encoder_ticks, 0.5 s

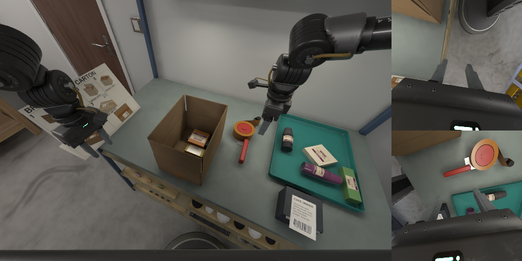R joints 120 32 -120 109 -69 19 -80, 508 -251 1089, 1 0 -100, 90 -44 0, 75. L joints 123 50 -115 132 -72 20 56, 398 297 1097, -5 -9 -99, -91 42 1, 44. Torso joints 800. Base. Head 0 49. Camera 128 0 1493, 65 0 -76, 0 -100 0
3412,2412,677,3293,1267,2262,1142,75,3448,2620,742,3547,1225,2276,2681,44,800,0,0,2048,2047,2609

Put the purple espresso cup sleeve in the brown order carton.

3397,2600,613,3357,1258,2170,1015,70,3448,2620,742,3547,1225,2275,2681,44,800,0,0,2048,2047,2609
